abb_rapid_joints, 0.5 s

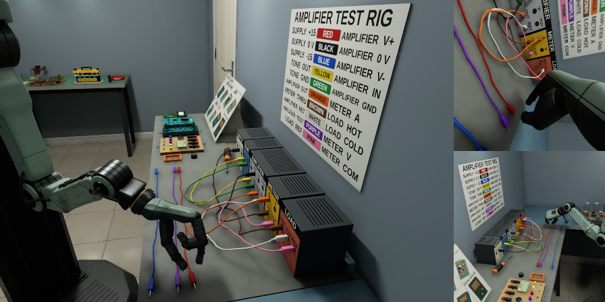R joints -1 3 117 11 -65 -59, 643 37 60, 53 -34 -78, 64 76 10, 8, tips 19 37 148, 21 75 150, 8 53 90, -14 48 80. Torso joints 571. Base. Camera 944 -334 576, -44 78 -44, 87 49 1
MoveAbsJ [-1.5,3.1,116.8,10.6,-65.0,-59.1], vmax, fine, tool0;
g_MoveTo 7.6;
Set_thumb [19.1,37.3,148.3];
Set_index [21.4,75.4,150.2];
Set_middle [8.3,52.5,89.6];
Set_ring [-13.6,48.1,79.5];
Set_torso [571.4];
Set_base [0.0,0.0,0.0];

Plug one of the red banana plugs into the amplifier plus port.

MoveAbsJ [-1.6,2.2,114.6,10.8,-61.9,-59.6], vmax, fine, tool0;
g_MoveTo 7.5;
Set_thumb [18.6,36.6,149.1];
Set_index [21.2,75.8,150.5];
Set_middle [8.3,52.7,89.7];
Set_ring [-13.6,48.1,79.7];
